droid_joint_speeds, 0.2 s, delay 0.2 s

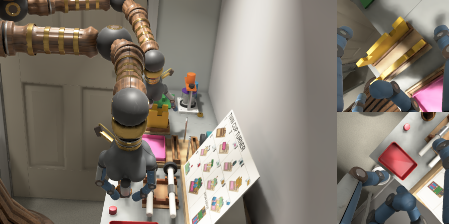R joints -11 92 92 97 -90 -100 -86, 603 -544 203, 0 21 -98, 100 -1 0, 30, tips 0 -25 179, 109 0 179, 0 25 179, 26 0 113. L joints 24 97 -111 99 -94 96 74, 661 160 127, 0 47 -88, 100 -1 0, 195, tips 0 113 178, 110 0 179, 0 -108 179, 26 0 114. Torso joints 360. Base. Camera 627 -1335 826, 7 90 -43, 100 -3 9

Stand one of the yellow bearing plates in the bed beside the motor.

[0.00, 0.00, 0.00, 0.00, 0.00, 0.00, 0.00, 0.85, 0.000, 0.000, 0.000, 0.000, 0.000, 0.000, 0.000, 0.000, 0.000, 0.000, 0.000, 0.000, 0.01, -0.06, -0.07, -0.02, -0.07, -0.07, 0.00, 0.00, 0.000, 0.000, 0.000, 0.000, 0.000, 0.000, 0.000, 0.000, 0.000, 0.000, 0.000, 0.000, 0.000, 0.000, 0.000, 0.00]
